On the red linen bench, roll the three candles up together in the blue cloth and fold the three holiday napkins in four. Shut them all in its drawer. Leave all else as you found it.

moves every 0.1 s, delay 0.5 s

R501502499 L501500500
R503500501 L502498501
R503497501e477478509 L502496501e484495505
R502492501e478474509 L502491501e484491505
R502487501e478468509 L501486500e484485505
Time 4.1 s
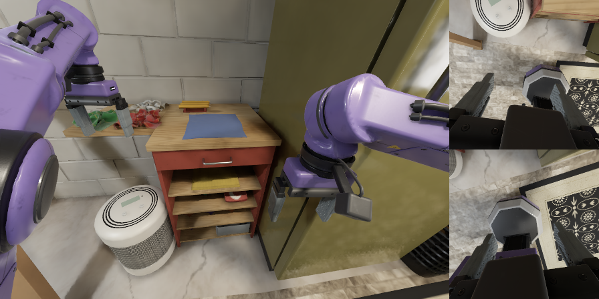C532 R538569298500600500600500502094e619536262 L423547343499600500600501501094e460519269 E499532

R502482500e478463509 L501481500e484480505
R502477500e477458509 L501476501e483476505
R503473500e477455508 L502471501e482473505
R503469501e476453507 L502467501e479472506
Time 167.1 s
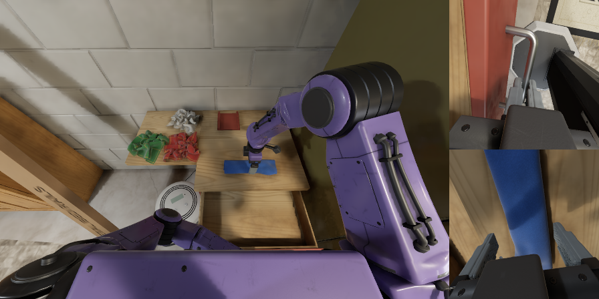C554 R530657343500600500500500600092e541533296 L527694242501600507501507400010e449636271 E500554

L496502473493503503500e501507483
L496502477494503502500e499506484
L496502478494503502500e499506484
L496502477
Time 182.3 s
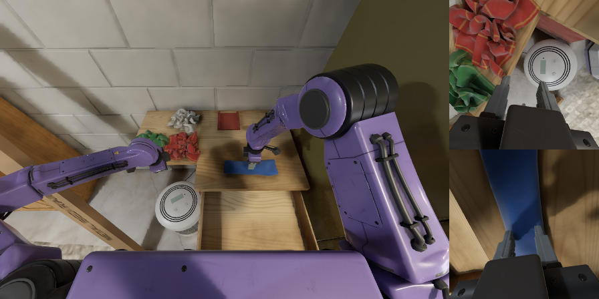C554 R530659343500600501504499600033e541534297 L433649338500594535530533411045e370575267 E500554

R484503498499498500500e500504502 L477503501
R488505499e500506503 L484502501501498499500
R494509500e502507505
R497514500 L497500500
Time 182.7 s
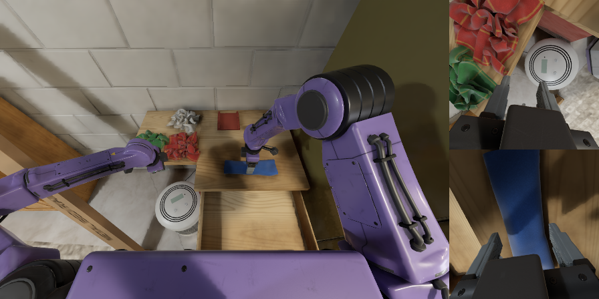C554 R526659343500600501502499600079e540535297 L428650338500593536532534411045e369575263 E500554

R500519499
R500520500
R500517500
R500512500
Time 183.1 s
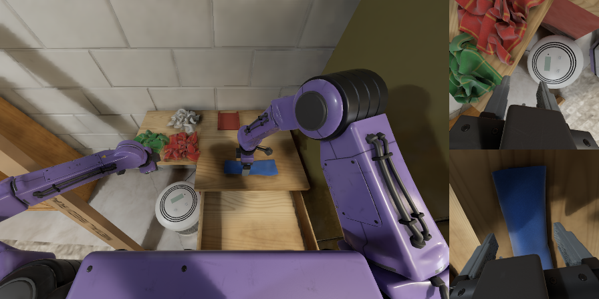C554 R522660342500600500500500600093e540536298 L422651338500593537534535413045e368575259 E500554

hold
hold
hold
R501500500500500500497
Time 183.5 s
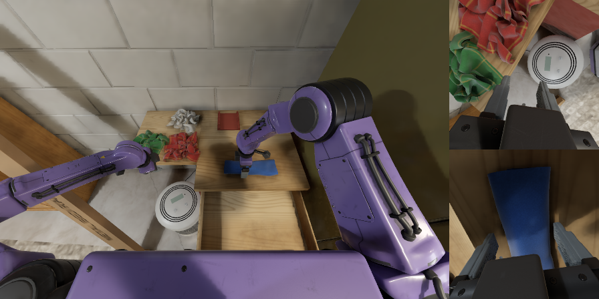C554 R522667342500600499500501600093e540541301 L421651338500593537535535413045e367575258 E500554

R500500500500500500496
R500500500500500500497
hold
R500500500500500500497
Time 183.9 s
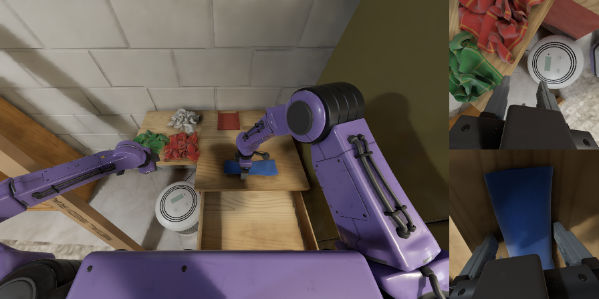C554 R522668342500600500500500600093e540543301 L421651338500593537535535413045e367575259 E500554

hold
R501500500500500500497
hold
R501500500500500500497
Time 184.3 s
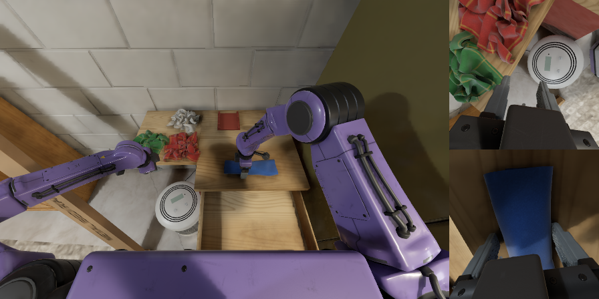C554 R522669342500600500500500600087e540543301 L421651338500593537535535413045e367575258 E500554

R500500500
R500500500500500500497
hold
R500500500500500500497
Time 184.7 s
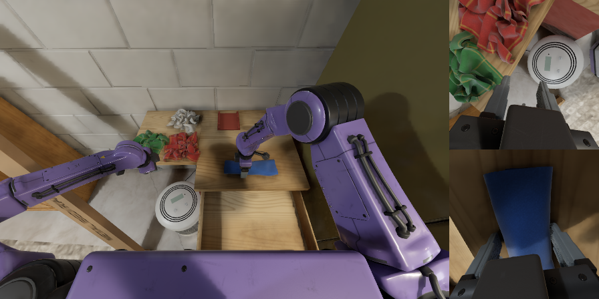C554 R522669342500600500500500600081e540543301 L421651338500593537535535413045e367575259 E500554

hold
R500500500500500501497
hold
R500500500500500500497
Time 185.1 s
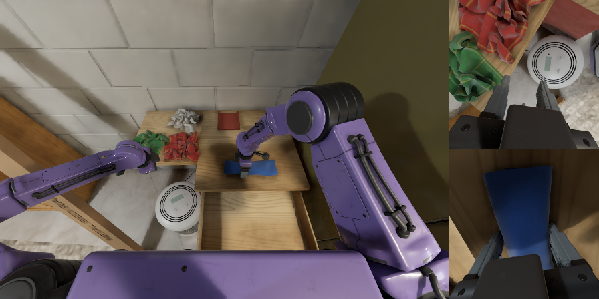C554 R522669342500600500500500600075e540543301 L421651338500593537535535413045e367575259 E500554

hold
R500500500500500500497
hold
hold
